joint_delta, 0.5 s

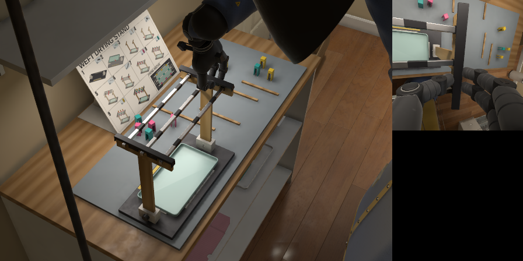R joints 147 13 -136 108 -77 42 -106, 682 -189 344, -4 -38 -92, -10 -92 38, 10, tips 0 -17 176, 15 16 178, -15 16 178. Torso joints 627. Base. Camera 248 908 1318, 29 -64 -71, -91 -41 0

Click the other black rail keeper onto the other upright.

R499526506507514497506490t500523489i500481492m500480491 B500500500
